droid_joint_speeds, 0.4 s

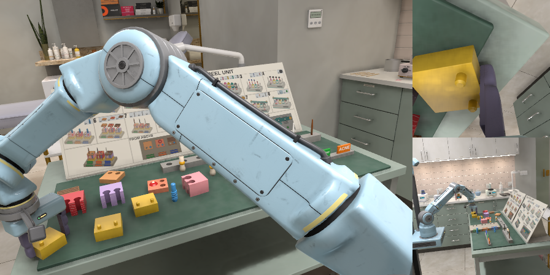R joints -35 52 22 75 -39 67 4, 489 456 24, 1 0 -100, -63 78 0, 65. Torso joints 489. Camera -77 265 409, 89 -30 -34, -34 -94 -7

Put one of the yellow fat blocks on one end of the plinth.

[0.00, 0.00, 0.00, 0.00, 0.00, 0.00, 0.00, 0.38, 0.000]
